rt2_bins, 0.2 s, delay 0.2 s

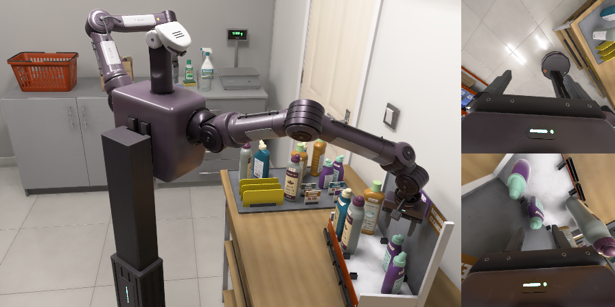R 307 -758 246, 27 2 -96, -5 100 1, 56. L 415 357 477, 0 0 -100, 0 -100 0, 110. Base. Camera -762 -888 959, 72 53 -45, 61 -80 3

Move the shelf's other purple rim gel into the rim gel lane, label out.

0 118 126 129 126 137 157 125 128 128 128 128 128 128 0 128 128 128
